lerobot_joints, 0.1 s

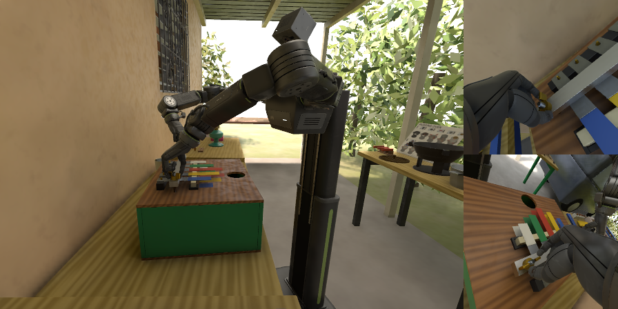R joints 89 36 -100 76 129 -73 -85, 526 -128 1098, 0 0 -100, -42 91 0, 13, tips 12 22 104, 13 57 105, 6 37 62, -8 34 55, -18 33 50. L joints 103 42 -124 104 55 -45 72, 571 166 1072, -1 1 -100, -99 15 1, 11, tips 13 -23 105, 12 -57 106, 5 -36 62, -8 -34 55, -18 -33 50. Torso joints 877. Base. Camera 587 861 1318, -27 -93 -25, -96 28 2
{"right_j1.pos": 89.1, "right_j2.pos": 36.3, "right_j3.pos": -100.0, "right_j4.pos": 75.9, "right_j5.pos": 129.2, "right_j6.pos": -72.9, "right_j7.pos": -84.8, "right_grip.pos": 16, "right_thumb_x.pos": 12.5, "right_thumb_y.pos": 21.8, "right_thumb_z.pos": 104.2, "right_index_x.pos": 12.7, "right_index_y.pos": 56.8, "right_index_z.pos": 105.2, "right_middle_x.pos": 5.6, "right_middle_y.pos": 37.1, "right_middle_z.pos": 62.4, "right_ring_x.pos": -8.0, "right_ring_y.pos": 33.5, "right_ring_z.pos": 55.2, "right_little_x.pos": -18.1, "right_little_y.pos": 32.7, "right_little_z.pos": 50.3, "left_j1.pos": 103.5, "left_j2.pos": 42.3, "left_j3.pos": -123.9, "left_j4.pos": 104.0, "left_j5.pos": 55.0, "left_j6.pos": -45.1, "left_j7.pos": 72.4, "left_grip.pos": 13, "left_thumb_x.pos": 13.4, "left_thumb_y.pos": -23.2, "left_thumb_z.pos": 104.5, "left_index_x.pos": 12.5, "left_index_y.pos": -56.9, "left_index_z.pos": 105.7, "left_middle_x.pos": 5.3, "left_middle_y.pos": -36.3, "left_middle_z.pos": 62.1, "left_ring_x.pos": -8.1, "left_ring_y.pos": -33.9, "left_ring_z.pos": 55.3, "left_little_x.pos": -18.1, "left_little_y.pos": -33.1, "left_little_z.pos": 50.1, "t1.pos": 877.3, "forward.pos": 0.0, "left.pos": 0.0, "turn_left.pos": 0.0}

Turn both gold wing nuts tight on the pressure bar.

{"right_j1.pos": 92.4, "right_j2.pos": 29.4, "right_j3.pos": -107.6, "right_j4.pos": 67.5, "right_j5.pos": 135.5, "right_j6.pos": -81.6, "right_j7.pos": -102.9, "right_grip.pos": 17, "right_thumb_x.pos": 12.6, "right_thumb_y.pos": 20.5, "right_thumb_z.pos": 104.2, "right_index_x.pos": 12.6, "right_index_y.pos": 57.0, "right_index_z.pos": 105.2, "right_middle_x.pos": 5.5, "right_middle_y.pos": 37.1, "right_middle_z.pos": 62.0, "right_ring_x.pos": -8.0, "right_ring_y.pos": 33.3, "right_ring_z.pos": 55.2, "right_little_x.pos": -17.7, "right_little_y.pos": 32.7, "right_little_z.pos": 49.6, "left_j1.pos": 103.3, "left_j2.pos": 45.4, "left_j3.pos": -124.3, "left_j4.pos": 97.8, "left_j5.pos": 82.4, "left_j6.pos": -28.8, "left_j7.pos": 21.5, "left_grip.pos": 13, "left_thumb_x.pos": 12.9, "left_thumb_y.pos": -23.2, "left_thumb_z.pos": 104.5, "left_index_x.pos": 12.6, "left_index_y.pos": -55.0, "left_index_z.pos": 105.3, "left_middle_x.pos": 5.2, "left_middle_y.pos": -36.4, "left_middle_z.pos": 62.2, "left_ring_x.pos": -8.1, "left_ring_y.pos": -34.0, "left_ring_z.pos": 55.4, "left_little_x.pos": -17.1, "left_little_y.pos": -33.1, "left_little_z.pos": 49.9, "t1.pos": 877.0, "forward.pos": -0.1, "left.pos": 0.0, "turn_left.pos": 0.0}
